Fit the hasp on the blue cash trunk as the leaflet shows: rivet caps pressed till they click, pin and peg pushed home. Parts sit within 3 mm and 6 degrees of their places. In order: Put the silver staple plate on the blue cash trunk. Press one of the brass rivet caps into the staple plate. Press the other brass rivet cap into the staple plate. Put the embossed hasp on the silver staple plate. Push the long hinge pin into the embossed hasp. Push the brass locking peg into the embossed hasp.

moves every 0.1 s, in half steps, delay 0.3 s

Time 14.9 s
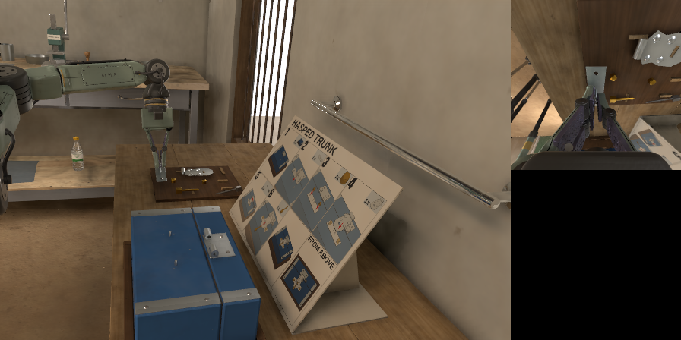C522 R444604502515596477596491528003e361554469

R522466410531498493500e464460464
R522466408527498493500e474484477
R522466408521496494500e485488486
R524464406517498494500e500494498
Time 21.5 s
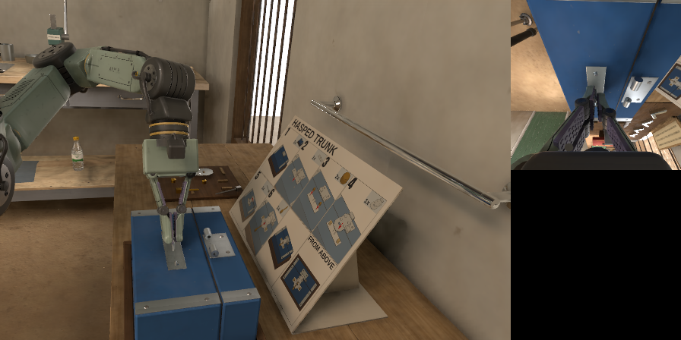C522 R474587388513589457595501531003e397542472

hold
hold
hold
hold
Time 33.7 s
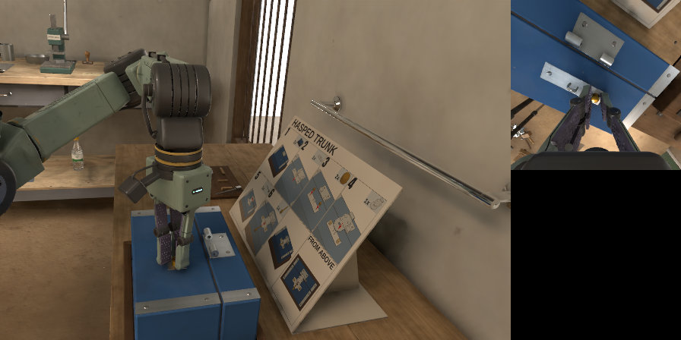C522 R478589376500600500573500432021e440540458

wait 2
R500492500
R500474500
R499460510500500498500
R495456532501506494500
R490462557501510490500
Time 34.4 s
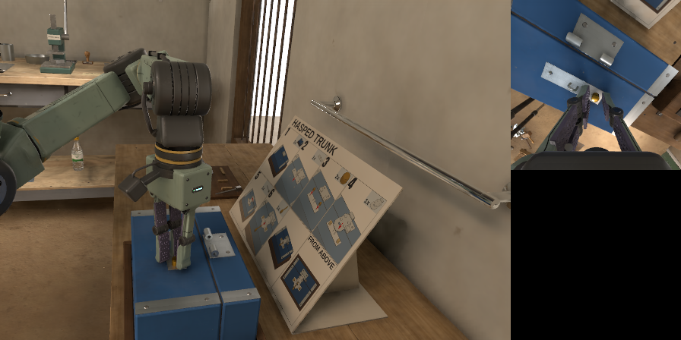C522 R478587376500600500573500432021e440539457

R483478585502514484500
R479494600506518481500e397536559
R479502604510520481500e380520547
R479502604514522483500e375516537
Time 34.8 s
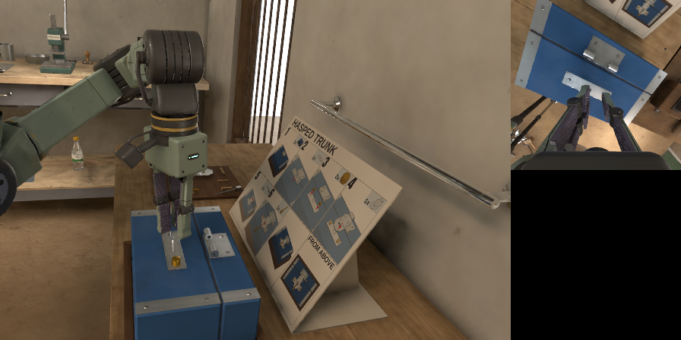C522 R476579388508600500568494427021e429542465

R478502608518522484500e370514526
R478504608522524486500e368504512
R479504606525524491500e383510505
R479510606527524493500e400524499
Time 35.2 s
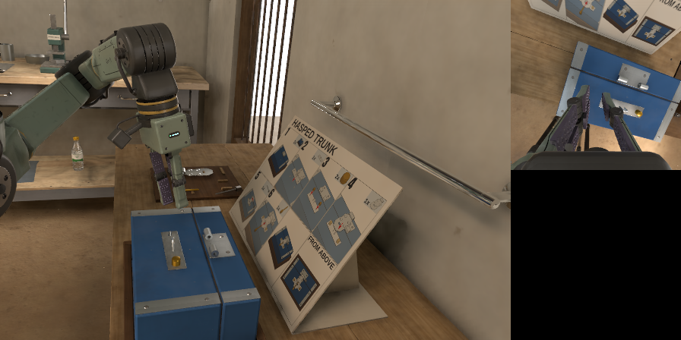C522 R471579411523597506555493416021e402547473

R480518607526524497500e400522493
R480526607526524501500e415526489
R483530603525522507500e434536495
R485534601521522510500e450540495
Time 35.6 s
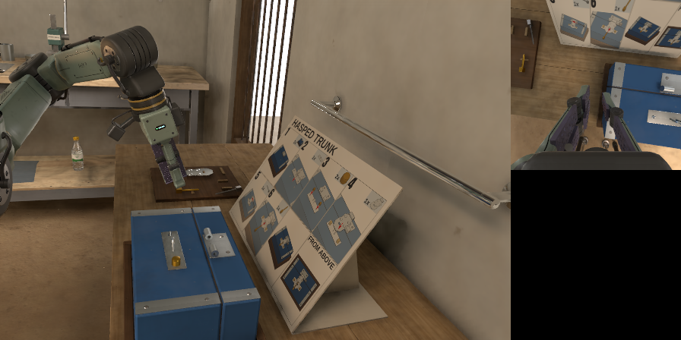C522 R467582434531593519538506408021e378551473

R485534601517522514500e458540496
R483532603514522516500e467530492
R485532599508522519500e478524496
R485532603502522522500e488520499
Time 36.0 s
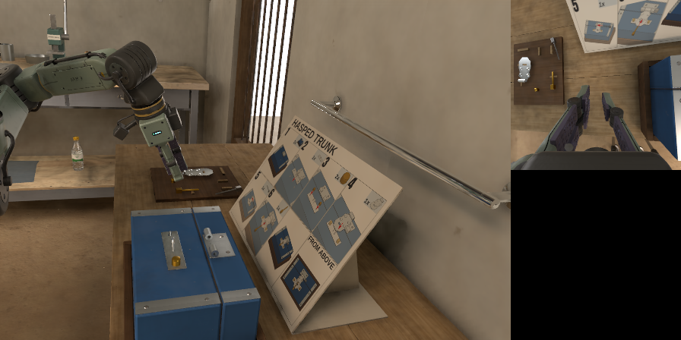C522 R462589459528592528518524405021e365560472

R487532601495522524500e502512502
R487532601489520523500e512510505
R489532599484520522500e525502509
R490530597480518522500e529476507
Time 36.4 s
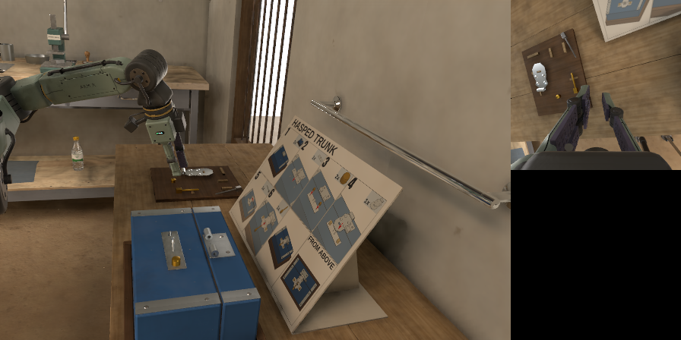C522 R459596482517596523498524403021e362564471

R488528593478516520500e541474510
R489524587480514516500e547490513
R493520566485510510500e537500510
R497516544491506507500
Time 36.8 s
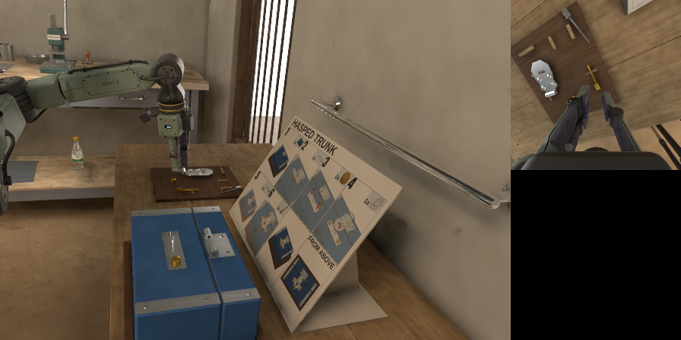C522 R456602500505600508484509402021e368562473

R499508526
R500504514
hold
hold
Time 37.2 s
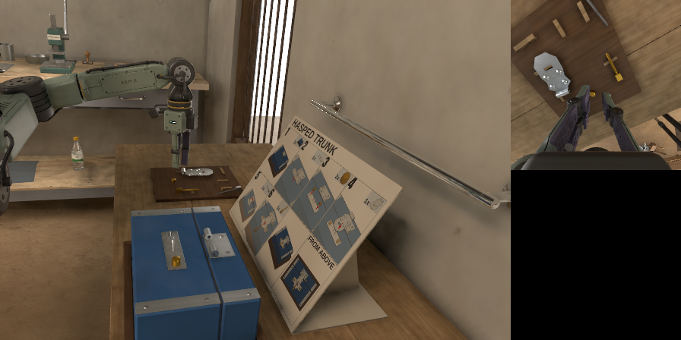C522 R455605511500600499478499402021e374562475

hold
hold
R500500500
hold
